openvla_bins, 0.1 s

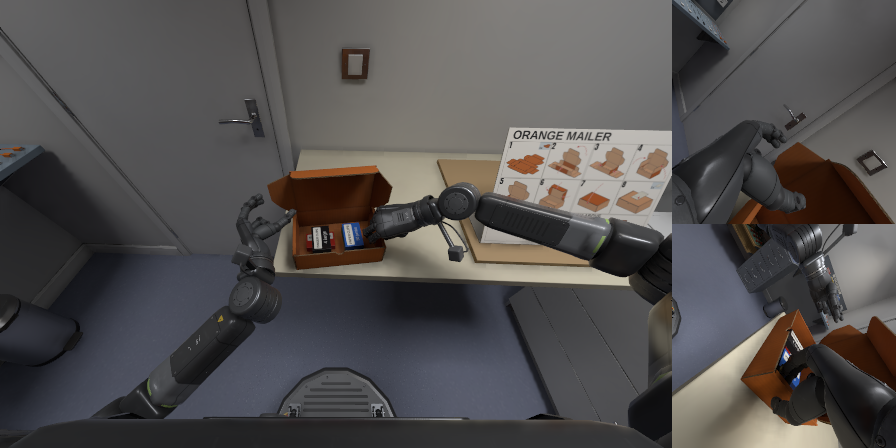R 117 36 633, -15 32 94, -98 6 -17, 23, tips 15 27 124, 23 65 126, 6 66 126, -10 40 66, -21 39 60. L -146 -40 560, 46 -67 57, 89 35 -30, 78, tips 15 0 125, 23 -93 125, 6 -93 125, -10 -40 66, -21 -39 60. Base. Camera 1446, 0 -64 -77

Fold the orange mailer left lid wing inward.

128 128 128 128 128 128 18 128 127 128 128 128 128 128 128 128 128 128 128 128 128 128 128 128 128 128 128 128 208 128 128 128 128 128 128 128 128 128 128 128 128 128 128 128 128 128 128
